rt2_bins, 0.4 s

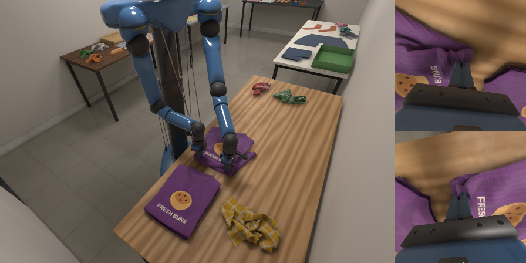R 432 -79 839, 0 0 -100, -49 87 0, 5. L 599 14 839, 0 0 -100, 48 -88 0, 4. Base. Camera 1145 -457 1798, -65 34 -68, 49 87 -4

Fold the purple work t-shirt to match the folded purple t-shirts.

0 128 128 128 128 128 128 255 128 128 128 128 128 128 255 137 109 128
